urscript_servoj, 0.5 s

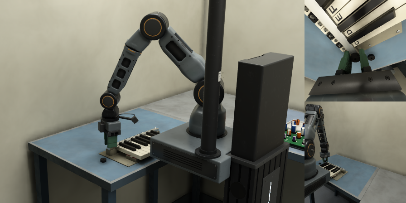R joints -32 36 120 -1 24 -34, 385 205 55, 1 0 -100, -92 38 -1, 24. Torso joints 589. Base. Camera -786 1279 735, 63 -71 -30, -75 -67 2
servoj([-0.5643, 0.6258, 2.0943, -0.0148, 0.4154, -0.5978])
rq_move(190)
set_torso([0.589])
set_base([0.000, 0.000, 0.0000])

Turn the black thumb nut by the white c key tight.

servoj([-0.5657, 0.6252, 2.0911, -0.0194, 0.4191, 0.5193])
rq_move(207)
